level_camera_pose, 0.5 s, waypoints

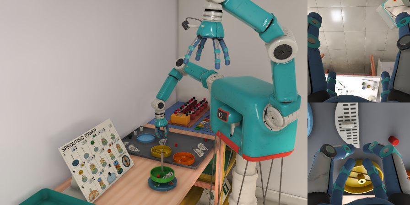R 44 848 1882, 14 99 -2, 50 -9 -86, 22, tips 0 -18 123, 18 0 123, 0 18 123, -17 0 123. L 168 200 1018, -9 100 -3, -28 0 96, 126, tips 0 73 123, 73 0 123, 0 -73 123, -73 0 123. Base. Camera 916, -1 31 95, 100 2 0
R511712721514599498550491414022t500500500i500500500m500500500r500500500 L542550504491600497472500596126t500500500i500500500m500500500r500500500 B500500500

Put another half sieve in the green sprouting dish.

R508713731516599497553489416022t500501500i500500499
